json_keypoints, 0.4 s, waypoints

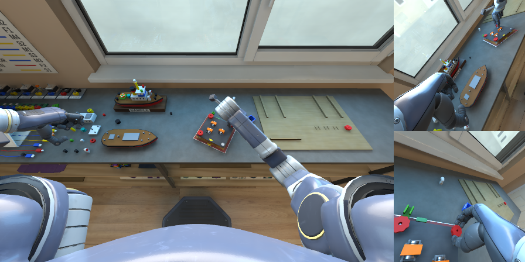R 517 -185 54, 1 1 -100, 63 -77 0, 24, tips 15 27 125, 23 65 125, 7 66 125, -10 43 56, -22 42 51. L 345 421 232, 0 -1 -100, -88 48 0, 21, tips 17 -22 107, 17 -72 108, 6 -43 74, -10 -40 66, -21 -39 60. Base. Head 0 57. Camera 102 2 632, 54 0 -84, 0 -100 0
{"right": {"points": [516.5, -185.6, 174.3, 503.3, -167.7, 54.4, 531.0, -201.5, 54.3], "thumb": [14.9, 26.8, 124.5], "index": [23.5, 65.1, 125.3], "middle": [6.6, 65.8, 124.8], "ring": [-9.8, 42.7, 56.2], "little": [-21.9, 41.6, 51.1]}, "left": {"points": [344.7, 422.0, 351.6, 326.8, 431.0, 231.5, 362.3, 411.5, 231.6], "thumb": [17.0, -22.2, 106.6], "index": [16.7, -72.0, 107.5], "middle": [6.1, -43.4, 74.2], "ring": [-9.7, -40.2, 66.3], "little": [-21.4, -39.1, 59.7]}, "base": [0.0, 0.0, 0.000], "head": [0.000, 1.000]}

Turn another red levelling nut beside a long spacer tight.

{"right": {"points": [516.8, -185.9, 179.7, 499.0, -166.6, 59.8, 534.9, -203.7, 59.6], "thumb": [15.4, 22.5, 123.7], "index": [23.6, 70.3, 125.3], "middle": [6.6, 70.7, 124.9], "ring": [-9.8, 41.7, 56.2], "little": [-21.4, 41.0, 51.7]}, "left": {"points": [344.2, 421.4, 351.9, 326.4, 430.5, 231.9, 362.0, 410.9, 232.0], "thumb": [17.3, -22.5, 106.7], "index": [16.7, -72.1, 107.6], "middle": [6.1, -43.2, 74.7], "ring": [-9.8, -40.5, 66.7], "little": [-21.1, -38.4, 58.9]}}
